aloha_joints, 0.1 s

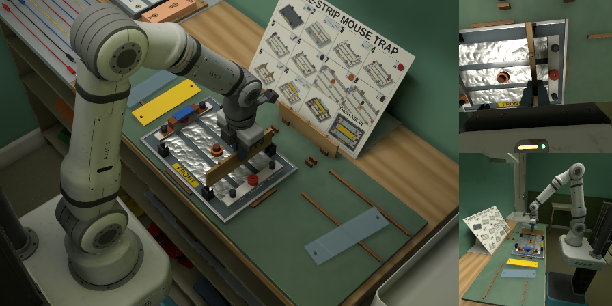R joints 1 11 129 0 40 -2, 441 -5 107, 0 0 -100, 3 -100 0, 7. Torso joints 486. Base. Camera -121 -663 1181, 39 49 -78, 77 -63 -1
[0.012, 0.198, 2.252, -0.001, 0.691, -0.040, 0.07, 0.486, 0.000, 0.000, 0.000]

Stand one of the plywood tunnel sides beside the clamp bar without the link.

[0.014, 0.201, 2.255, -0.001, 0.684, -0.043, 0.00, 0.486, 0.000, 0.000, 0.000]
